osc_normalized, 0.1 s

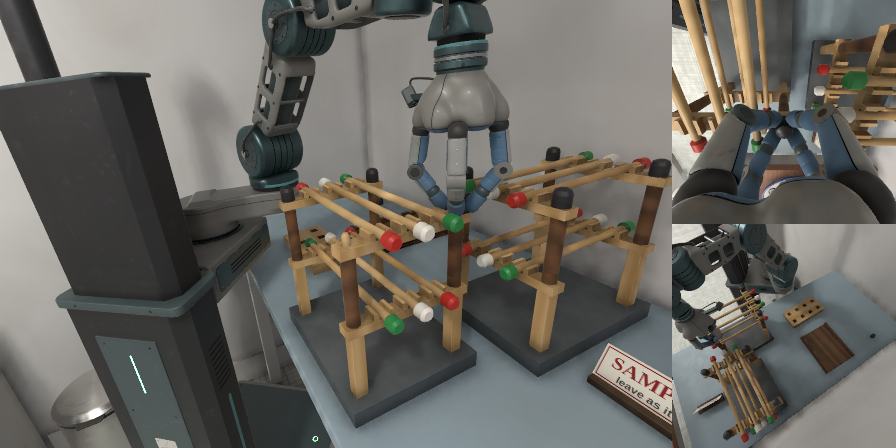R -107 -520 276, -1 -1 -100, -11 -99 1, 15, tips 0 -17 157, 17 0 156, 0 18 157, -17 0 157. Base. Camera -566 -477 431, 89 25 -37, 23 -97 -10

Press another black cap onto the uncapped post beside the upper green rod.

[-0.001, 0.002, 0.026, 0.000, 0.000, 0.000, 0.98, 0.000, -0.057, 0.031, 0.079, 0.000, 0.047, 0.000, 0.088, 0.050, -0.082, 0.000, 0.047, 0.000, 0.000, 0.000]
